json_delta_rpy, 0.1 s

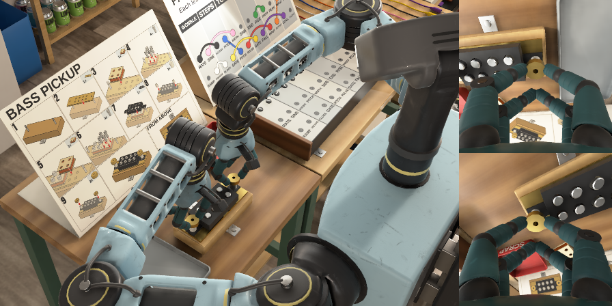R 410 -84 74, 7 -4 -100, 40 92 0, 18, tips 19 -17 131, 19 18 131, -19 5 127, -19 -5 127. L 410 58 74, 10 -1 -99, 11 99 0, 17, tips 18 17 130, 19 -17 131, -19 -4 127, -19 6 127. Base. Camera -73 584 1016, 40 -55 -73, -80 -60 1

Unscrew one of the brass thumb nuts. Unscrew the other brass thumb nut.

{"right": {"grip": 0.04, "thumb": {"thumb_x": 0.3, "thumb_y": -3.7, "thumb_z": 1.6}, "index": {"index_x": 0.0, "index_y": 5.5, "index_z": 3.0}, "middle": {"middle_x": 0.0, "middle_y": 2.2, "middle_z": 1.1}, "ring": {"ring_x": 0.0, "ring_y": -2.2, "ring_z": 1.1}}, "left": {"grip": 0.03, "thumb": {"thumb_x": -0.1, "thumb_y": 4.6, "thumb_z": 2.8}, "index": {"index_x": 0.0, "index_y": -7.4, "index_z": 4.9}, "middle": {"middle_x": 0.0, "middle_y": -4.8, "middle_z": 3.9}, "ring": {"ring_x": 0.0, "ring_y": 4.4, "ring_z": 2.5}}}
